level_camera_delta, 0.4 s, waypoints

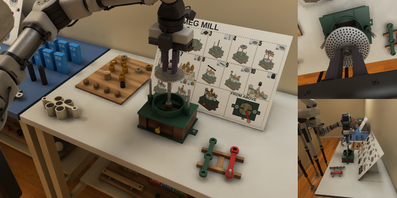R 54 433 726, 1 100 0, 88 0 -47, 17. Base. Camera 645, -1 60 80, 100 1 0

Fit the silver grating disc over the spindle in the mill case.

R500509499500500500483 B500500500
